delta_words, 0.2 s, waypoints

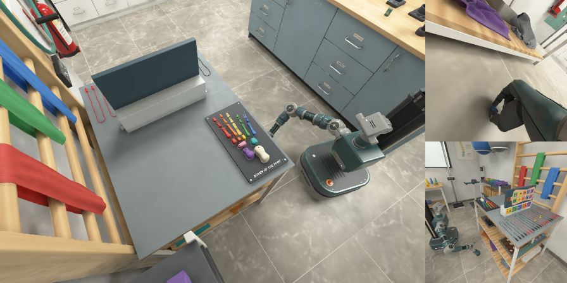R 286 1678 832, -2 100 0, -96 -1 28, 3, tips 16 34 123, 16 60 124, 6 44 67, -10 41 60, -21 41 53. Base. Camera 1692, -2 88 48, 100 2 0

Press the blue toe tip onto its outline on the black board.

R up 21 ccw 1 close 1t500501500i499500500m500500501r500500500l500500501 B500500500
